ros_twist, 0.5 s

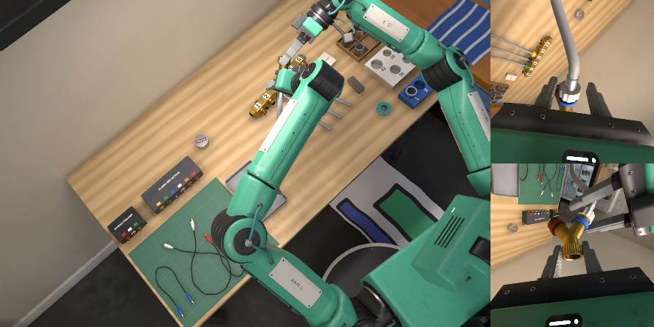R 687 -2 1363, -7 88 -47, -48 38 79, 33. L 636 52 1345, 59 14 -79, 56 64 53, 50. Camera 150 370 2332, 35 -12 -93, -57 -82 -11

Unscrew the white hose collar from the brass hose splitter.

right_twist: {linear: {x: 0.000, y: -0.001, z: 0.000}, angular: {x: 0.00, y: 0.00, z: 0.00}}
right_gripper: {position: 0.000}
left_twist: {linear: {x: -0.002, y: -0.005, z: 0.007}, angular: {x: 1.32, y: -1.23, z: 0.08}}
left_gripper: {position: 0.050}
